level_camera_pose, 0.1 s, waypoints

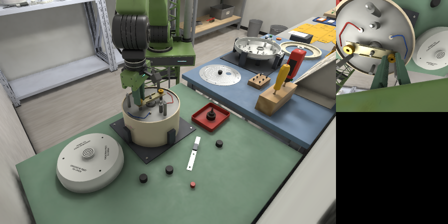R -97 434 550, 0 100 0, -36 0 -93, 19. Base. Camera 585, 0 66 75, 100 0 0
R476608387500600500464500407019 B500500500

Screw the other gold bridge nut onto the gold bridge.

R476609387500600500423500436010 B500500499
